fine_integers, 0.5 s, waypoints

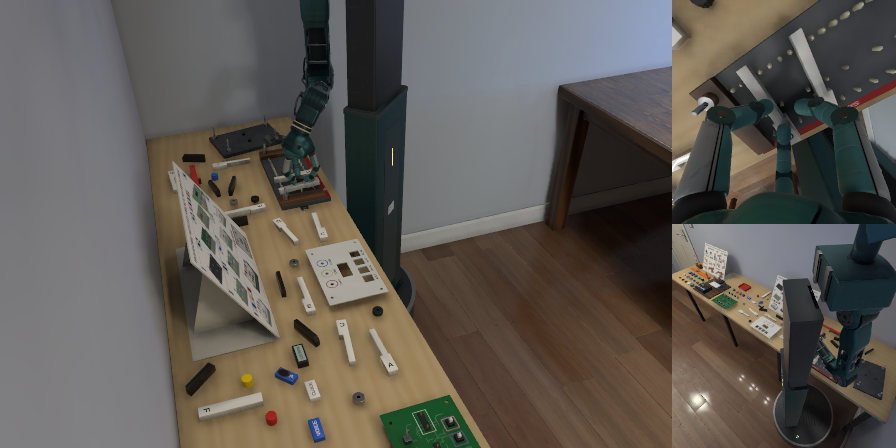R 38 215 55, 9 -8 -99, -27 -96 6, 29, tips 0 -24 153, 20 12 152, -18 11 151. Base. Camera -791 1507 954, 39 -72 -58, -89 -46 -3
3830,21513,5467,30404,-4071,1487,2897,0,-2357,15262,2036,1175,15227,-1843,1064,15051,0,0,0

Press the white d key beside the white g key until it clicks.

3925,21483,3794,30368,-4075,1540,3187,0,-2380,15258,2107,1243,15282,-2235,1260,15378,-5,0,4
